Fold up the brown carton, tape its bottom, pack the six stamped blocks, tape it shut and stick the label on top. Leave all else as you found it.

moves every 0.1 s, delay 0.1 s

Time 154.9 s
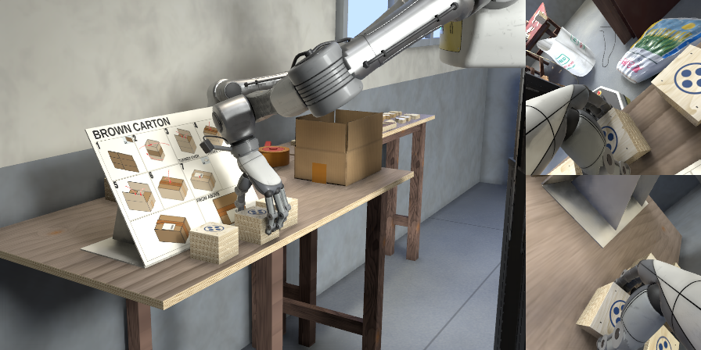C513 R464603706501596528451525417069t512510634i525596636m507596635r488595631e558527726 L499603601486596525420474554070t512491634i525405636m506405635r489407631e532520536

Rt501528496m499490499 Lt501471496
Rt501527496 Lt501471496m500510499r500505500
Rt501526496i499483499 Lt501471497i499515499
Rt500526497m500491499 Lt501473497m500509499
Rt500524497i500484499 Lt501474497i499514499
Rt500523498i500486500m500492500 Lt501475497i499513499m500508499
Rt500521498m500493499 Lt501475497
R502497500t500520499i499488500r500496500 L501498499t500476498i499512500
R502489500t500520498 L501489499t500477498r500504500
R501477499t500522498i499487499 L500478500t500478498i500511500m500507499
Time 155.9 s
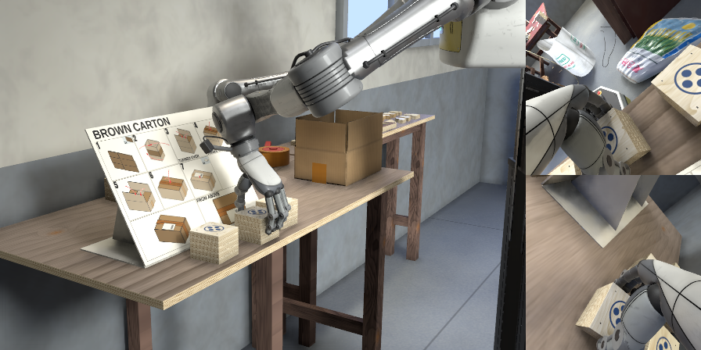C513 R464603706501596528451525417070t512509634i525595636m507595635r488594631e558527726 L499603600486596525420474554070t512492634i525406635m506406635r489407631e532520536

R500462499t500523498 L500464500t500480499
R501452500t500522498r501496500 L501453499t500481499e490476491
R501451499t499521498 L502447499t500481499i499510500
R501455499t499520498i499488500m500494500 L501446499t500481499
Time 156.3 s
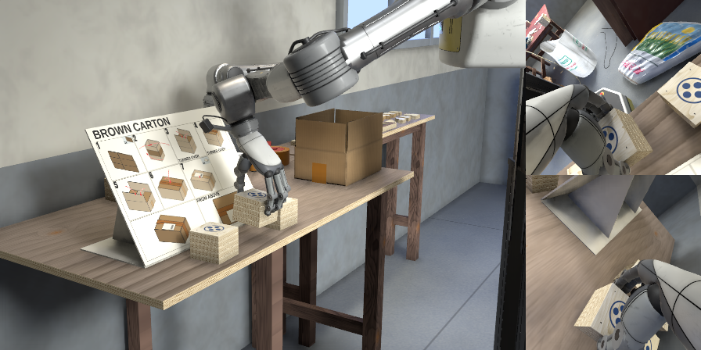C513 R464589706501596528451525417068t512510634i525594635m507594635r488594631e559523731 L499589601485596525420474554069t512491634i525406636m507406635r489407631e530513532

R500458499t499519498i499489500r500496500 L500445499t500480498e487465493
R500461499t499519498 L500444500t500478498i500511500e485457495
R501470499t499519498 L500442500t500478498i500512500e487457496
R501478499t499519498i500489500 L501442499t499478498m500507500e488452497
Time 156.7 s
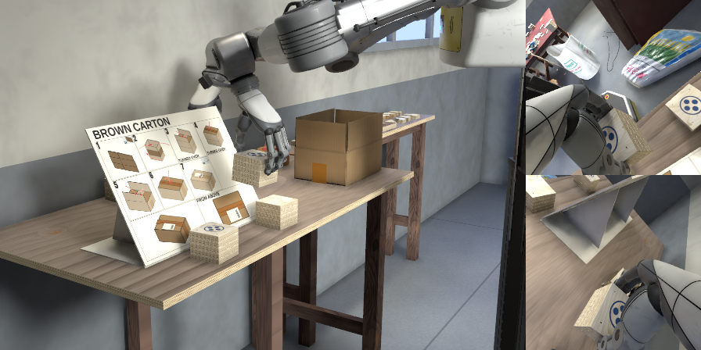C513 R464572706501596528451525417069t512510634i525594635m507594635r489594631e558517736 L499566601485596525420473554069t512491634i525406636m507406635r489407631e525498528

R501487499t499519498 L501442499t499478498e490453498
R501495499500501500500t499519498 L501442500t499478498e492452500
Rt499519499 L501442500t499478498e494450502
Rt499519499 L501443499t499478498e496455501
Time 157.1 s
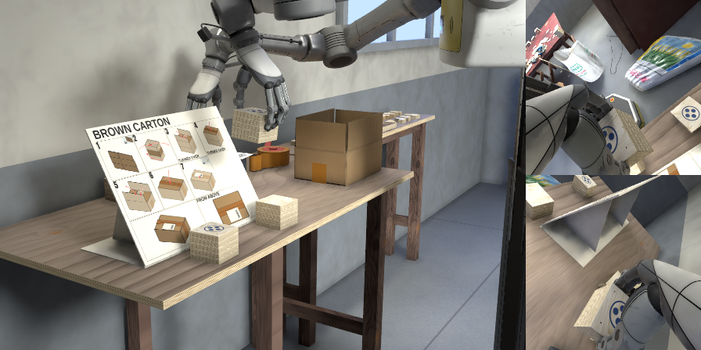C513 R464567706501596528450525417069t512509634i525594636m507594635r489594631e558515737 L499542601485596525420473554068t512491634i525406636m507406636r489407631e521479526

Rt499519499 L501453499t499478498e499464502
R502498499t499520498 L501466499t499478498e500468503
Rt499522497i499488499 L501482499t499478498e499481505
Rt499523497i499487499m500493499 L501493499t499478498
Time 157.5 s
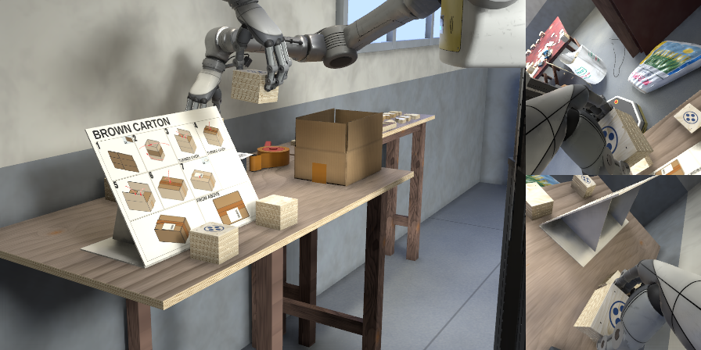C513 R464567706501596528450525417069t512509634i525594636m507594635r489594631e558515737 L499523601485596525420474554068t512491634i525406636m507406636r489407631e521461526

Rt499523497 Lt499478498
Rt499521498i499488500m500494499 Lt499478498
Rt499519498i499490500 Lt499478498
Rt498518498m499495499 Lt499478498 B502496493
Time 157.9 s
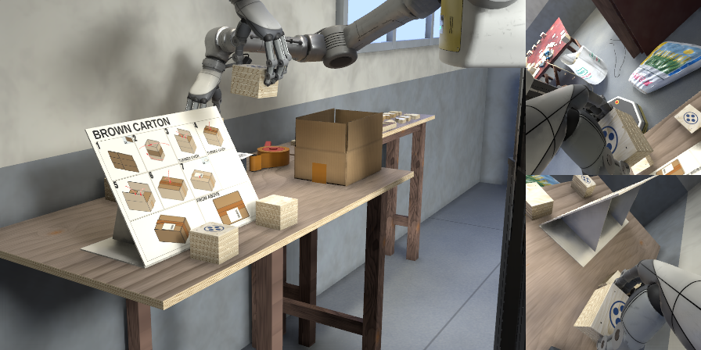C513 R464567706501596528450525417068t512510634i525594635m507594635r489594631e558515737 L499522601486596525420474554068t512491634i525406636m507406636r489407631e521460526

Rt498517499 Lt499478498 B505489481
Rt498517499r500497500 Lt499478498 B508482468
Rt498518499m500495500 Lt499478498m499508499 B511475455
Rt498519498 Lt499478498 B513468444
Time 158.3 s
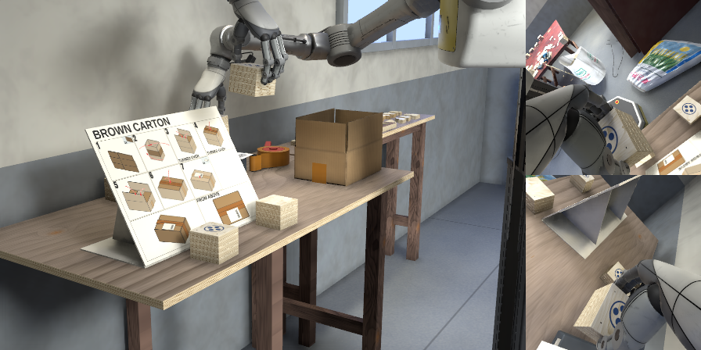C513 R468566718503596529446526420069t512509634i525594635m507594635r489594631e562515745 L497522610487596526423474558068t512491634i525406636m507406636r489407631e514460536

Rt498520498i499489500 Lt499478498 B515463436
Rt498520498m500494499r500496500 Lt499478498 B517459429
Rt498520498 Lt499478498 B517457425
Rt498520498 Lt499478498 B517456423
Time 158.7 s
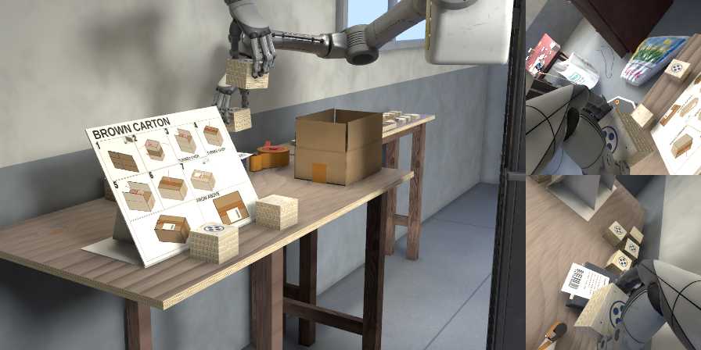C513 R484567764508596527432525431069t512510634i525594635m507595635r489594631e583515772 L493522653492596528435474571068t512491634i525406636m506406636r489407631e497460575

Rt498520498 Lt499478498 B517457424
Rt498520498 Lt499478498m500507499 B517459428
Rt498520498 Lt498478498 B515463435
Rt498520498 Lt498478498 B513468444
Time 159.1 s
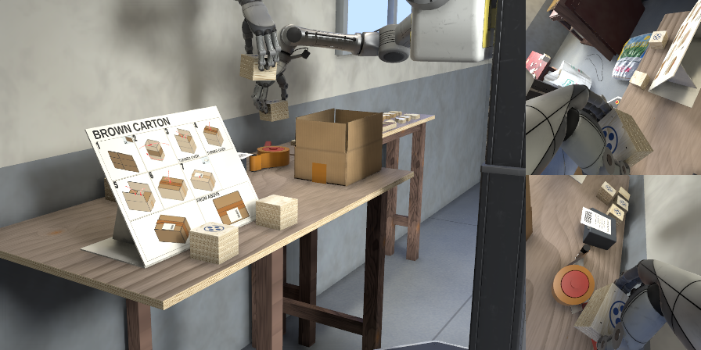C513 R515567813514596524419525448068t512510634i525594636m507594635r489594631e613515799 L499522703498596528452474584068t512491634i525406636m506406636r489407631e486460626

Rt498520498i500489500 Lt498478498 B511474455
Rt498520498 Lt498478498 B508481467
Rt498520498 Lt498478498 B505489480
Rt498520498 Lt498478498
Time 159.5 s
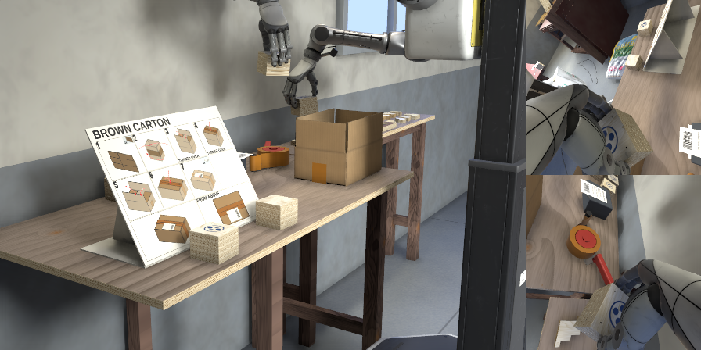C513 R540567840517596522412525459068t512510634i525594636m507594635r489594631e635515813 L509522733502596528464474590068t512491634i525406636m507406636r489407631e485459658

Rt498520498 Lt498478498
Rt498521498i499488500 Lt498478498
Rt498521498 Lt498478498r501505500
Rt498521498 Lt498478498
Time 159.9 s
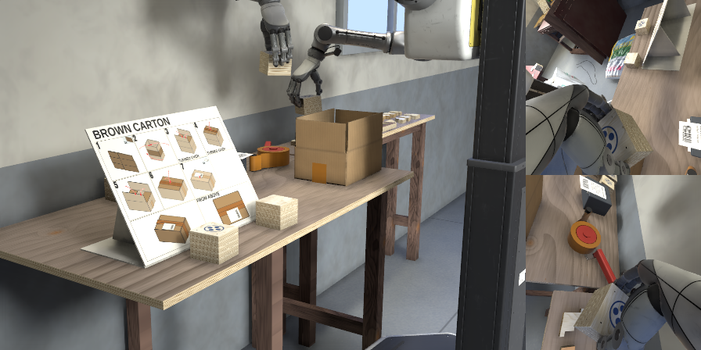C513 R542566841517596522412525461068t512510634i525594636m507594635r489594631e637515814 L509522735503596529465474590068t512491634i525406636m507406636r489407631e485460661

Rt498521498 Lt498478498
Rt498522498 Lt498478498
Rt498522498 Lt498478498
Rt498522498 Lt498478498
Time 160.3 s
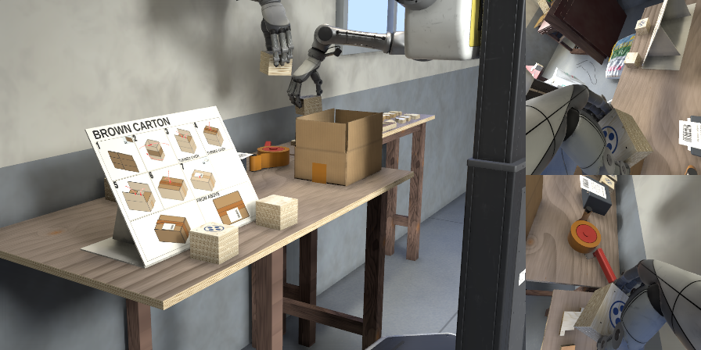C513 R542567842517596522412525461068t512510634i525594636m507594635r489594631e637515814 L510522736503596528465474590068t512491634i525406636m507406636r490407632e485460662

Rt498522498 Lt498478498
R501498498t498522498 Lt498478498
R508496493500498500500t498522498 L503500499500497500500t498478498
R517492486500495500500t498522498 L506502500500493500500t498478498
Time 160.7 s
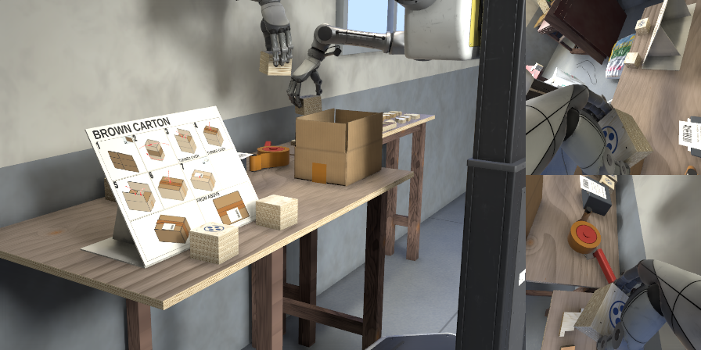C513 R542567841517596522412525461068t512510634i525594636m507594635r489594631e637515814 L510522735503596529465474590068t512491634i525406636m507406636r490407632e485460662

R528488478500491500500t498522497 L509504500500488500500t498478498
R537484471500487500500t498522497 L512505500500484500500t498478498
R542483467500486500500t497522498 L513506501500482500500t498478498
R543483465499485500500t497521498 L513507501501481500500t498478498
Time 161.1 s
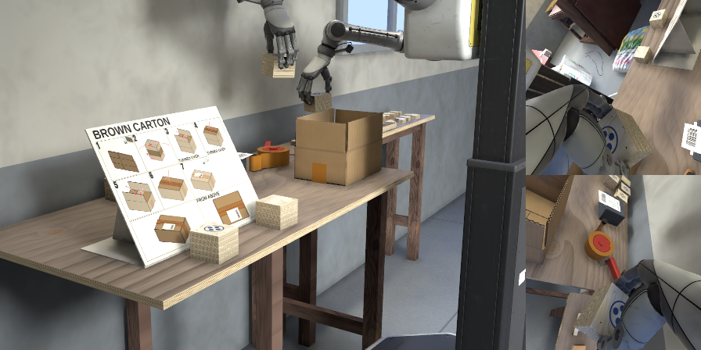C513 R553563833514596525417525450068t512510634i525594636m507594635r489594631e649515815 L513524736498596528451474583068t512491634i525406636m507406636r490407632e485461662

R543483465499485499500t497521498 L513507502501481500500t498478498
R543483466499486499500t497521498 L512507502500482500500t498478498
R543483466499486499500t497521498 L512507501500482499500t498478498e500503501
R542484466499486499500t497521498 L513507501501481499500t498478498e500501500
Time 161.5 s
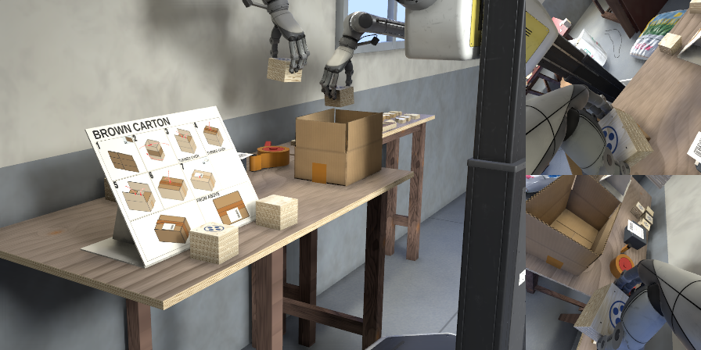C513 R571556820508596528430525434068t512510634i525594636m507594635r489594631e668510816 L518527738489596526430474566068t512491634i526406636m507406636r490407632e485463662

R536486471499488499500t497521498 L513507501501481500500t498478498e499505497
R527489479499491499500t497521498 L512506501501482500500t498478498e500506499
R515492488499495499500t497521498 L512507502501482499500t498478498e500503501
R505498494t497521498 L512508502500482499500t498478498e500506501
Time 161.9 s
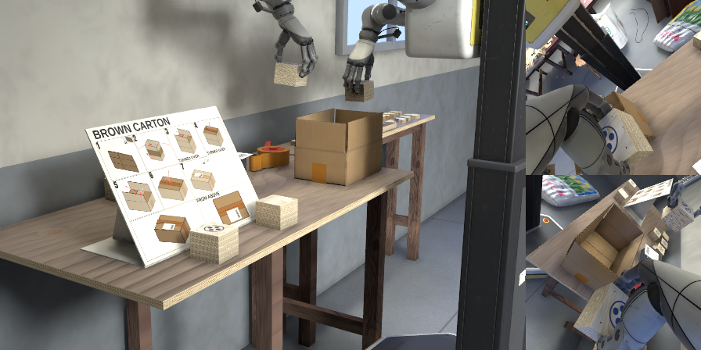C513 R586550808503596529442525422068t512510634i525594636m507594635r489594631e682503815 L523531739482596523414474544068t512491634i526406636m507406636r490407632e484464661

Rt497521498 L512506502500481500500t498478498
R500500498500500499500t497521498 L512508501501481500500t498478498
R501498498t497521498 L513506502501482500500t498478498
Rt497521498 L513506501501482500500t498478498
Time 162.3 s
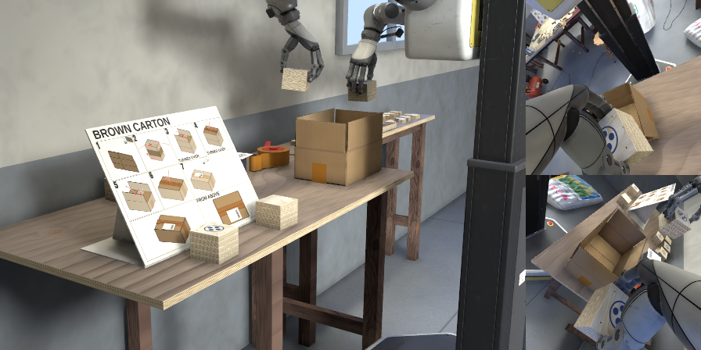C513 R587550807504596528444525421068t512510634i525594636m507594635r489594631e683503815 L528534741477596517405474519068t512491634i526406636m507406636r490407632e484466660

Rt497521498 L513507501501482500500t498478498
Rt497521498 L512507502501482500500t498478498
Rt497521498 L512507502501482499500t498478498
Rt497521498e497501500 L512507502501481499500t498478498e501505503
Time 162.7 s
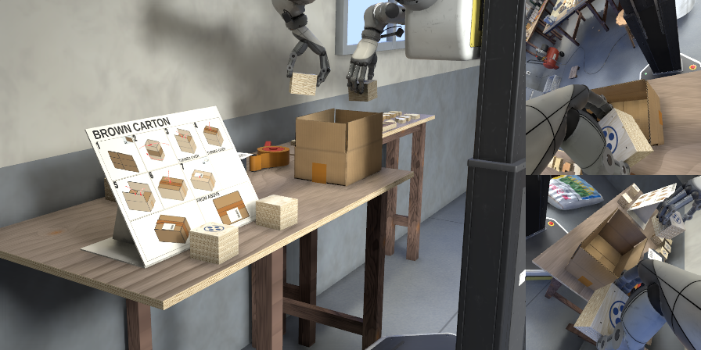C513 R587550807504596528444525421068t512510634i525594636m507594635r489594631e683503815 L533538742473596510404474492068t512491634i526406636m507406636r490407632e484468661

Rt497521498 L512507502500481500500t498478498
Rt497521498 L512507502500482500500t498478498
Rt497521498 L512507502501482500500t498478498
Rt497521498 L512507502501482500500t498478498
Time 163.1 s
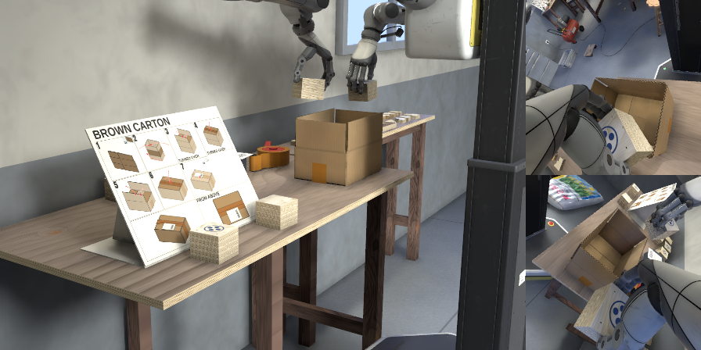C513 R587550807504596528444525421068t512510634i525594636m507594635r489594631e683503815 L538541743471596502410474466068t512491634i526406636m507406636r490407632e485471662

Rt497521498 L512507502501482500500t498478498
Rt497521498 L512507502501481500500t498478498
Rt496521498 L512507502501481500500t498478498
Rt496521498 L512507502500482500500t498478498
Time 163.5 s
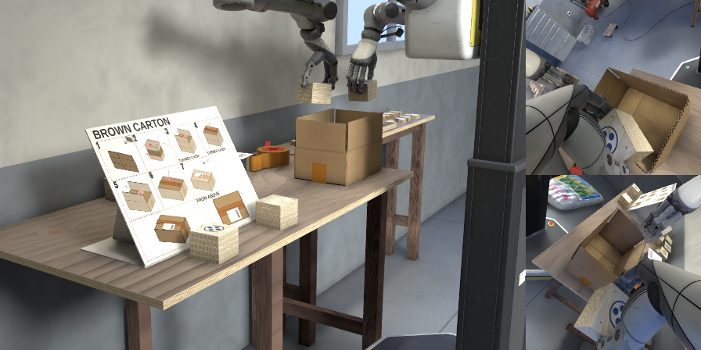C513 R587550807504596528444525421068t512510634i525594636m507594635r489594631e683503815 L543545745472596494423474442068t512491634i526406636m507406636r490407632e486477664

Rt496521498 L512507502500482500500t498478498
Rt496521498 L511507502501482500500t498478498
Rt496521498 L510506501501485500500t498478498
Rt496521498 L508504500500489501500t498478498
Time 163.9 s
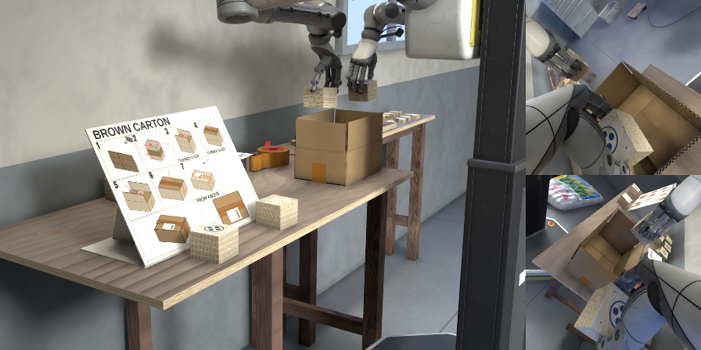C513 R587550807504596528444525421068t512510634i525594636m507594635r489594631e683503815 L548548746475596487441474423068t512491634i526406636m507406636r490407632e488484667

Rt496521498 L504501499500493501500t498478498
Rt496521498 L502500499t498478498
Rt496521498 Lt498478498
Rt496521498 Lt498478498
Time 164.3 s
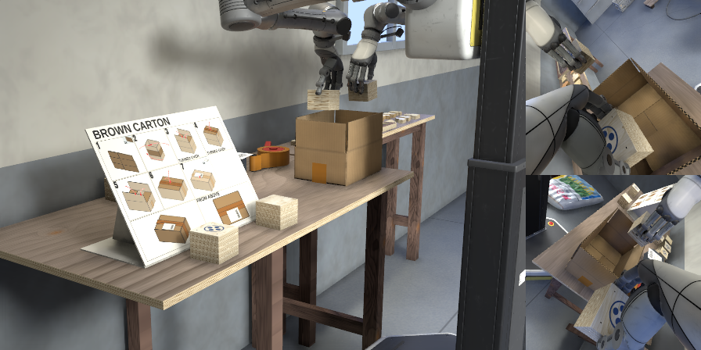C513 R587550807504596528444525421068t512510634i525594636m507594635r489594631e683503815 L550550746476596484451474417068t512491634i526406636m507406636r490407632e489488669

Rt496521498 Lt498478498
Rt496521498 L499505499t498478498
Rt496521498 L498515499t498478498
Rt496521498m501494500 L496528498500501500500t498478498
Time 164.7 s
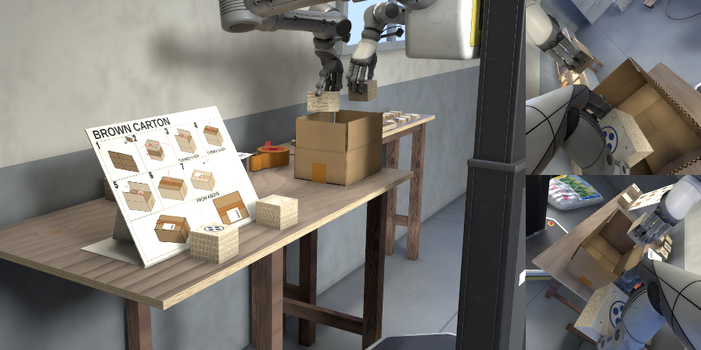C513 R587550807504596528444525421068t512510634i525594636m507594635r489594631e683503815 L549552747476596484450474417068t512491634i526406636m507406636r490407632e489489669

Rt496521498 L495539497t498478498
Rt496521498 L494545496t498478498r500504499e505527491
Rt496521497 L494546495t498478498e506527491
Rt496521497 L495547495t498478498e508530490
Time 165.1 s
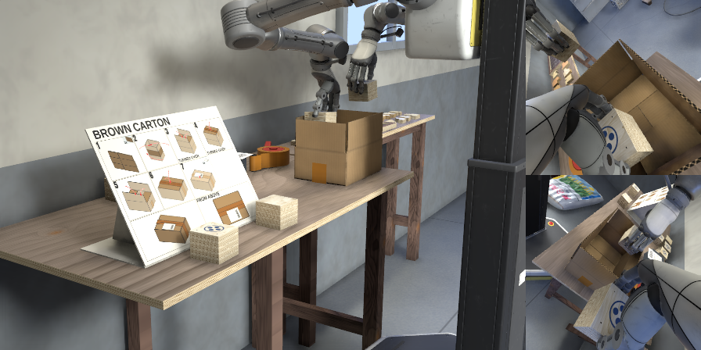C513 R587550807504596528444525421068t512510634i525594636m508594635r489594631e683503815 L547569746476596484450473418068t512491634i526406636m507406636r490407631e491498667

Rt496521497 L496547495t498478498r500505500e509529491
Rt496520498 L497546496t498478498e510527493
Rt496519498i499489499 L498544497t498478498e512527495
Rt496518498m499495499 L500536498t498478498e511522496
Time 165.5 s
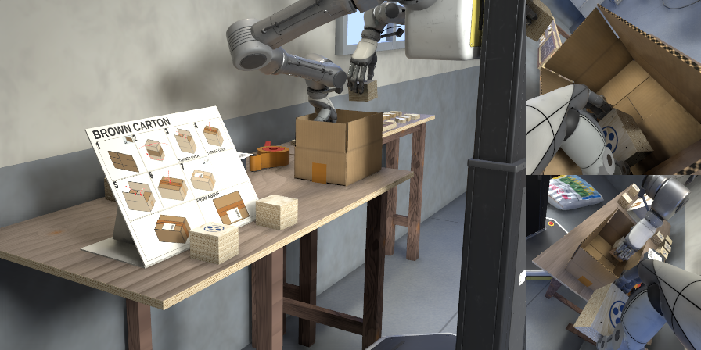C513 R587550807504596528444525421068t512510634i525594636m508594635r489594631e683503815 L545589745476596483450473418068t512491634i526406636m507406636r489408631e495510663

Rt496518499i499490500 L500527498t498478498e509516498
Rt496517499i499491500r500497499 L500516498t498478498e505510499
Rt496516499m500496500 L500509498t498478498e503506499
Rt496519498i500490500m500495500 L500504499t498478498e502503500
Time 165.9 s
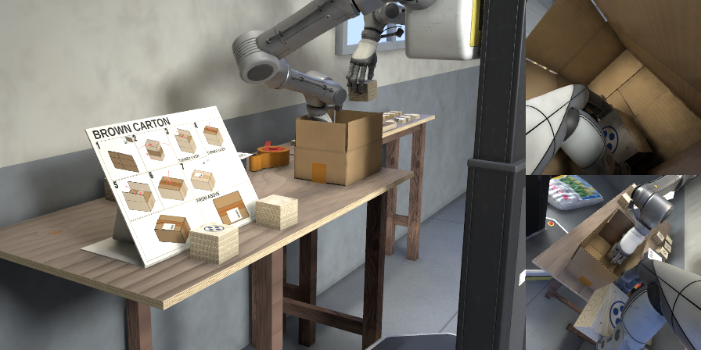C513 R587550807504596528444525421069t512509634i525594636m507594635r489593631e683503815 L545600745476596484450473418068t512492634i525407636m507407635r489408631e499518662

Rt496520498r500496500 L500503499t498477497e501502501
Rt496523497i499487499m500493499 Lt498476497i499510499e501501502
Rt496522497 Lt498476498i499509500m500505500
Rt496521497 Lt498480499i499507500m500504500r500503500
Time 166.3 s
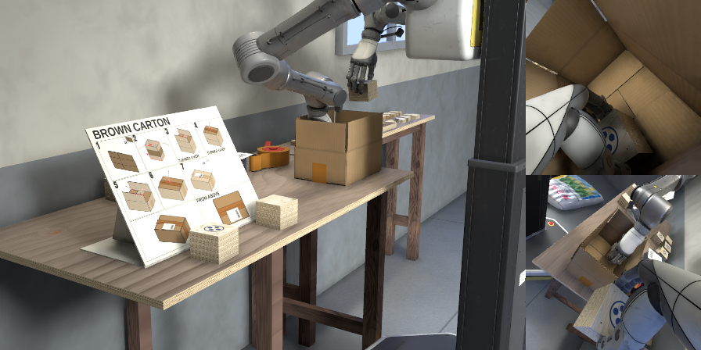C513 R587550807504596528444525421068t512509634i525594635m507594635r489593631e683503815 L545600745476596485450474418068t512493634i525408636m507408635r489409631e499518662

Rt496520498i499489500 Lt499492500i500503500m500502500r500501500
Rt496519499i499490500m500494500 Lt500501500i501500500m500500499r500499500
Rt496518499r500497500 Li500499500m500499500
Rt496518499m500495500 L500501499i500499500r500499500
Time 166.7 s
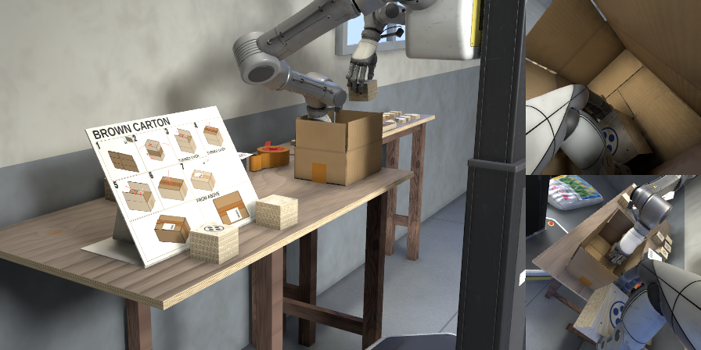C513 R587550807504596528444525421068t512509634i525593636m507594635r489593631e683503815 L545600745476596484450474418072t511496633i526407636m507407635r489408631e499519662

Rt496520498m500494499 Lt500499500i500499500m500498500r500499500
Rt496522498i499489500 Lt500501500i500498500m500498500r500497500
Rt496522498i499488500 Lt500502500i500496500m500497500r500496500
Rt496522497 Li500497500r500497500
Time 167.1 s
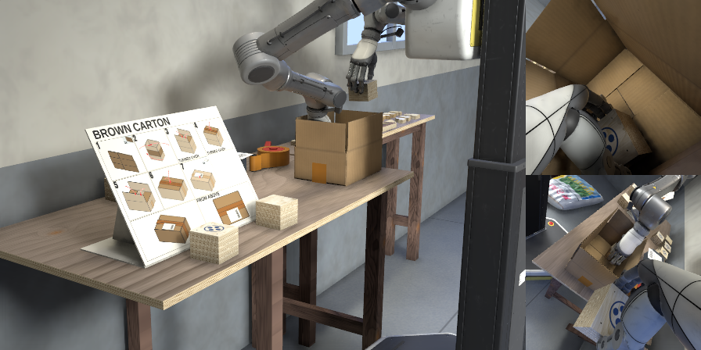C513 R587550807504596528444525421068t512509634i525593636m507594635r489593631e683503815 L545601745476596484450474418075t511497633i525405636m507405635r489406631e499519662

Rt496522497m500493499r500496500 Li500499500
Rt496523497i499487499
Rt496522497
Rt496522498i499488499 Lt500499500m500499500r500499500
Rt496521498m500494499 L501498498496498503500r500498500
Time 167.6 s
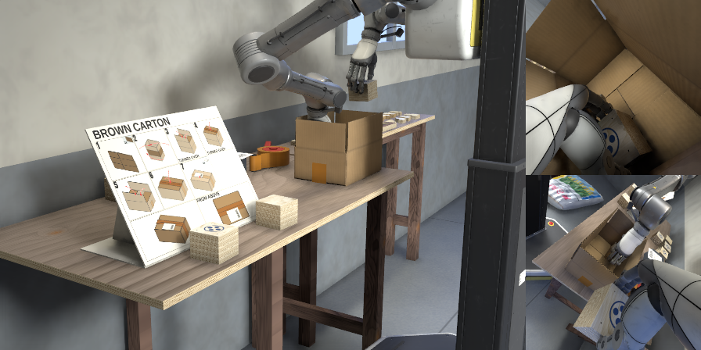C513 R587550807504596528444525421068t512509634i525593636m507594635r489593631e683503815 L545601745476596484450473418079t511498633i525403636m507403635r489404631e499519662

Rt496520498i500490500 L501495498490497507500t500498500
Rt496519498r500497500 L501494499486496509500i500499500r499499500
Rt496519498 L502494499485496509500
Rt496518498 L501494498485495509500i499500500
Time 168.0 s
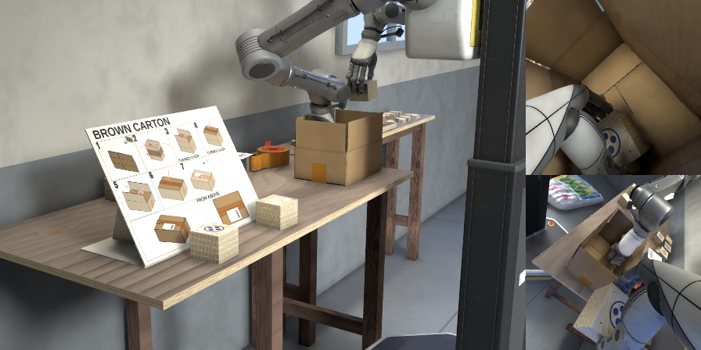C513 R587550807504596528444525421068t512509634i526593636m507594635r489593631e683503815 L545599744469591472455460420078t511497633i525403636m507402635r489402631e501516670

Rt496518498 L500494497486495509500
Rt496519498 L500495496486496509500
Rt496519499 L499495496486496509500
Rt496519499 L500489498491497506500
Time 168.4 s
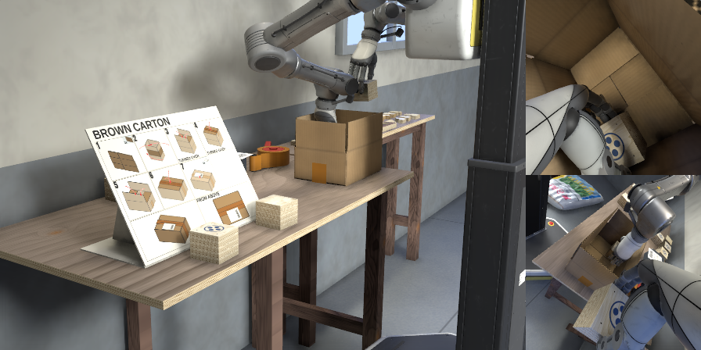C513 R587550807504596528444525421068t512509634i526593636m508594635r489593631e683503815 L545597742461578451467439428078t511496633i525402636m507402635r489402631e505513683

Rt496519498 L501482500497499502500
Rt496521498i499489500 L502471501503501498500e491483501
Rt497523497 L503462501507502495500
Rt497522497i499488499 L504459502511503493500
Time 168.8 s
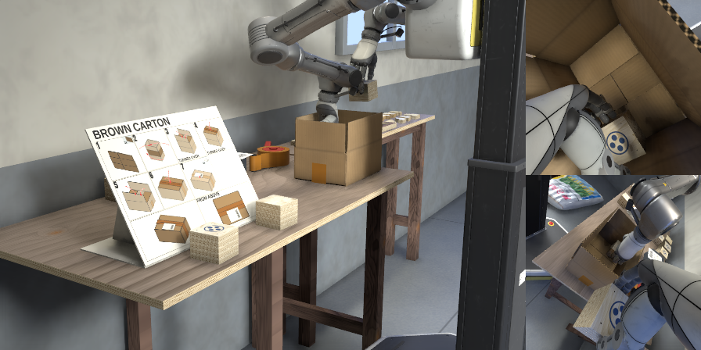C513 R587550807504596528444525421068t512509634i526593636m508594635r489593631e683503815 L545590742459573445471433432077t511496633i524402636m507402635r489402631e505508687

R500498498t497522497m499493499 L504461502513504492500
R497496493t497521498 L504463502513504492500
R493492487t496520498i499489500m500494499 L504463502513504492500
R486487477t496519499i499490500 L504463502513504491500
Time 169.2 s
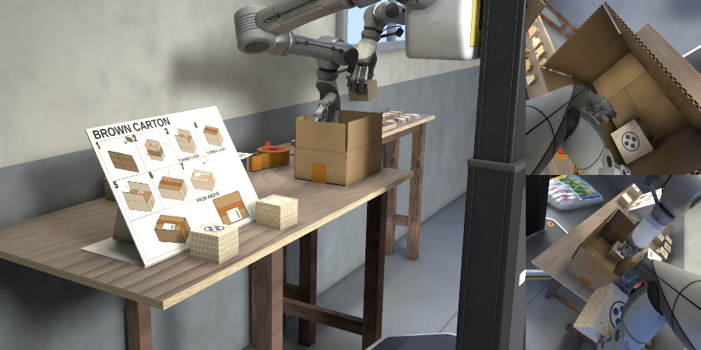C513 R587549806504596528444525421068t512509634i526593635m507594635r489593631e682503815 L547574745465585462461450423077t511496633i524402636m507402635r489402631e497501679

R480484467t496518499 L503464501513504491500
R477485461t496518499 L495469497511504493500
R476488459t497521498i499489500 L484476490509503494500
R476495459t497523497i499488499m499493499 L471483483506503495500
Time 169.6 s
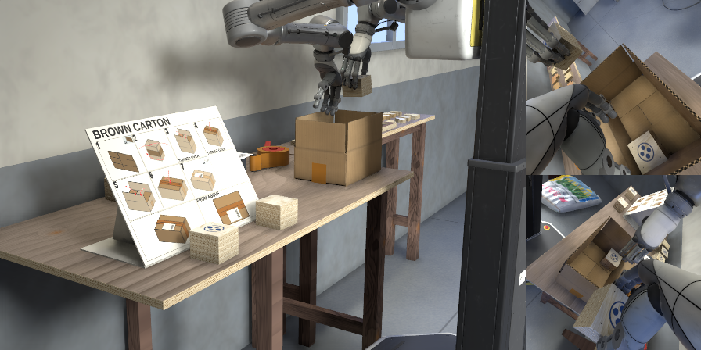C513 R579544794504596528444526421068t512509634i525593636m507594635r489593631e672506817 L548559746473594480451469418077t511496633i524402636m507402635r489402631e491497669

R476502459t497523497 L461489476504502497500
R476509460t497523497 L455491473502502498500
R478513462t497521498i499488500e464527488 L454491472502502498500e488474451
R482512469t497520498i499489500m500494499 L454491472502502498500
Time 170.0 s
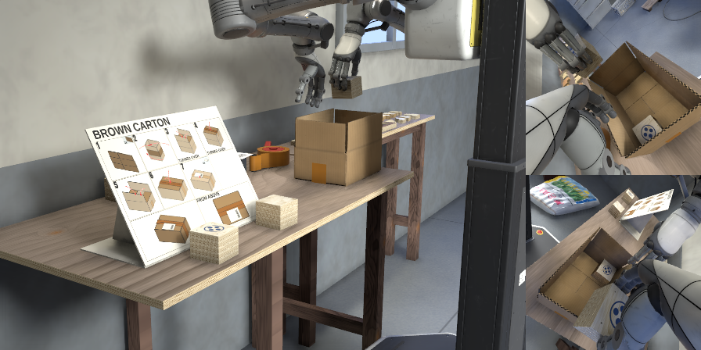C513 R569545777504596528444526421068t512509634i525593635m507594635r489593631e656514816 L533554737478597488447477418077t511496633i524402636m507402635r488402631e485490649

R488509477t496519498i499490500r501497500 L454491472502502498500
R494505487t496519498 L455491473502502499500
Rt496519498 L455492473502501499500
Rt496519498 L455495473502501498500
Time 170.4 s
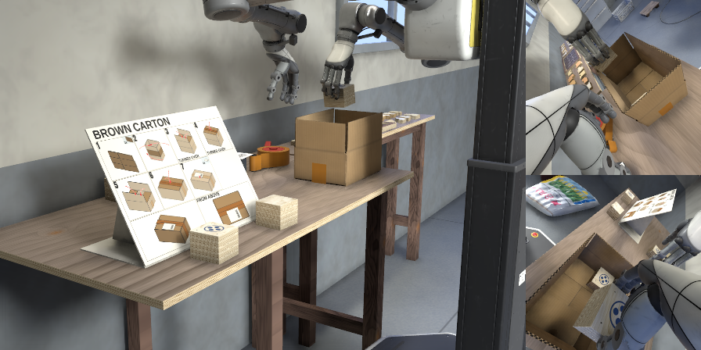C513 R563550767504596528444526421068t512509634i525594635m507594635r489593631e646521811 L513550726480598492444482419077t511496633i524402636m507402635r488402631e483480628

Rt496519498r500497500 L454499473501502498500
Rt496519498 L455505474501502498500
Rt496519498 L456510474502502499500
Rt496519498 L457516475502502499500
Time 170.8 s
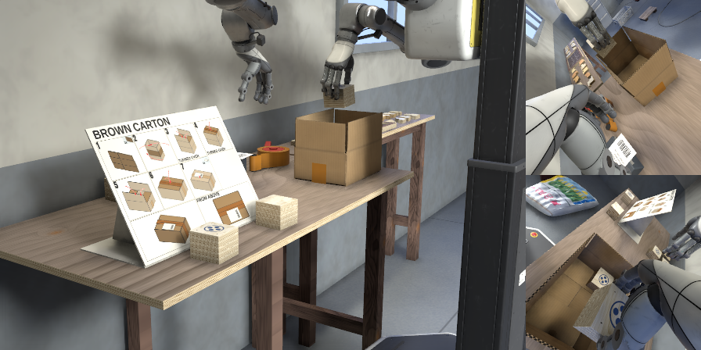C513 R563550767504596528444525421068t512509634i525594635m507594635r489593631e647521811 L493550714483598496441486420077t511496633i524402636m507402635r488402631e485473614

Rt496519498 L458520475502502499500
Rt496519498 L459523476502502499500
Rt496519498 L460525476502502499500e501511499
Rt496519498 L461525476502502498500
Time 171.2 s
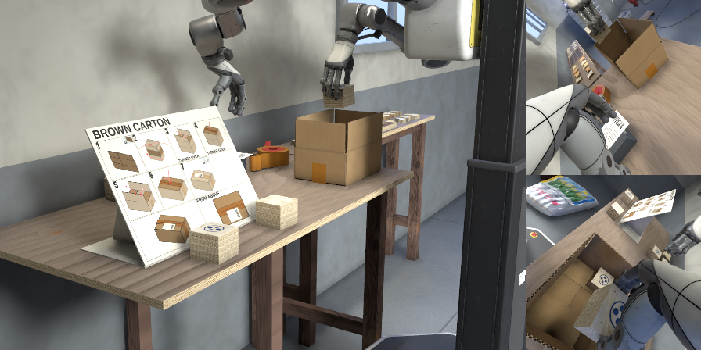C513 R563550767504596528444525421068t512509634i525594635m507594635r489593631e647521811 L475559704485599500438491422077t511496633i524402636m507402635r488402631e487475607

Rt496519498 L460525476502502499500
Rt496519498 L460525476502502499500
Rt496519498 L461525477501502499500
Rt496519498 L461524477501502499500
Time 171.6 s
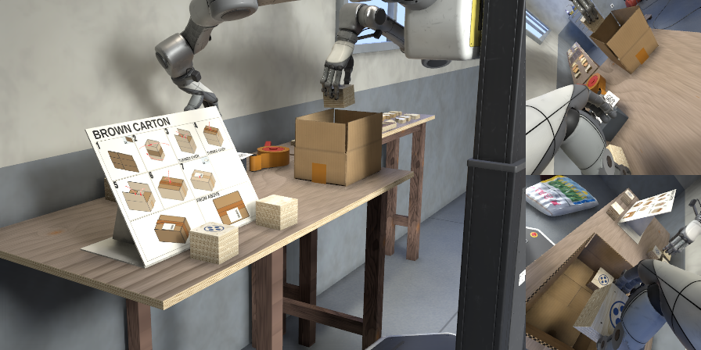C513 R563550767504596528444525421068t512509634i525594635m507594635r489593631e647521811 L458570694488599504436496424077t511496633i524402636m507402635r488402631e488482608

Rt496519498 L461524477502502499500
Rt496519498 L468520481e498520524
Rt496519498 L477515486500501500500e498514524
Rt496519498 L488507493500501501500
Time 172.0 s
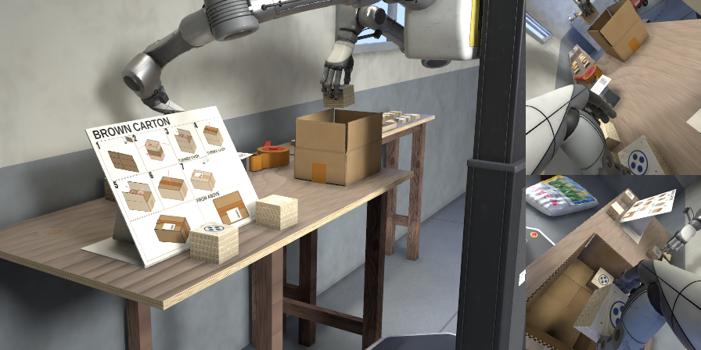C513 R563550767504596528444525421068t512509634i525594635m507594635r489593631e647521811 L442580684491599508434500425077t511496633i524402636m507402635r488402631e488492615

Rt496519498 L497502497
Rt496519498
Rt496519498
Rt496519498
